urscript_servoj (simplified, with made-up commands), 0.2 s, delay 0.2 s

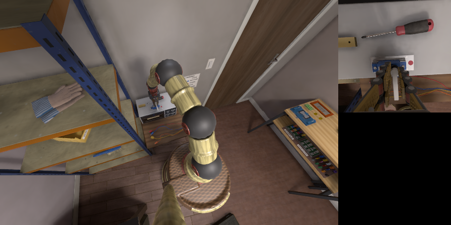R joints -10 36 35 74 -1 34 11, 659 109 83, 1 -1 -100, 0 -100 1, 15. Torso joints 439. Base. Camera 43 174 1002, 46 -15 -88, -30 -95 0
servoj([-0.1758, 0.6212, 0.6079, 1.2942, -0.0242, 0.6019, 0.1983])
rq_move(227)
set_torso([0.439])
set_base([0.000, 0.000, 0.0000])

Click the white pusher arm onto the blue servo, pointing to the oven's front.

servoj([-0.1760, 0.6269, 0.6093, 1.2912, -0.0246, 0.5966, 0.1981])
rq_move(240)
set_base([0.000, 0.000, 0.0001])
